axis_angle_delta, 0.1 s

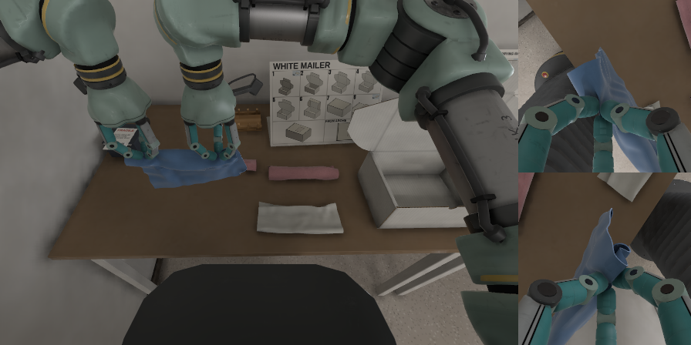R 431 86 299, 0 0 -100, -100 0 0, 5, tips 0 -5 145, 11 8 147, -10 8 147. L 432 235 300, 0 0 -100, 100 -1 0, 4, tips 0 5 145, 10 -8 147, -10 -8 147. Base. Head 0 50. Camera 104 2 624, 64 0 -77, 0 -100 0

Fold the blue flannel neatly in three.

right position: -0.2 0.0 -0.4; gripper: 0.0; thumb: 0.0 0.5 -0.2; index: -0.1 -0.3 -0.1; middle: 0.1 -0.3 -0.1
left position: -0.2 0.0 -0.4; gripper: 0.0; thumb: 0.0 -0.3 -0.2; index: 0.0 0.3 0.0; middle: 0.1 0.2 -0.1
base: 0.0 0.0 0.0
